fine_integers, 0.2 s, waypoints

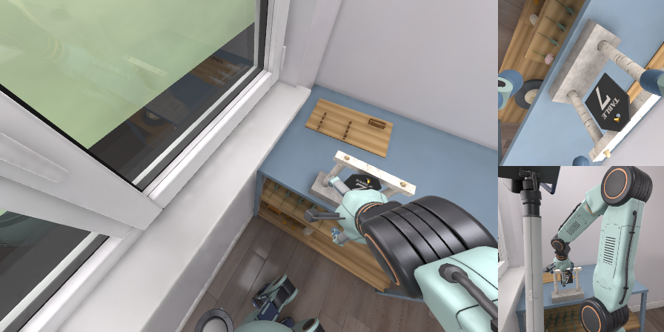R 276 230 247, 45 18 -87, 81 33 49, 110, tips 0 -63 147, 55 32 147, -55 32 147. Base. Head 54 60. Camera 17 264 656, 29 40 -87, 81 -59 0
27618,23047,24657,15662,23140,5979,11024,0,-6283,14678,5480,3173,14671,-5474,3159,14670,0,0,0,9431,10503

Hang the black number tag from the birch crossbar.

done
